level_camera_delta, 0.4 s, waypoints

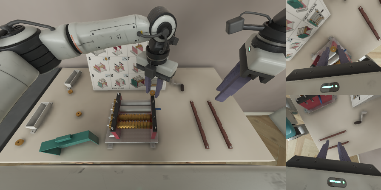R 269 276 216, 1 100 0, 47 0 88, 37. L 43 353 281, 0 100 0, 82 0 -57, 35. Base. Head 0 53. Camera 494, 0 80 60, 100 0 0

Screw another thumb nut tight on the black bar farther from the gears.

L499487500500500500500 B500500500 E500500
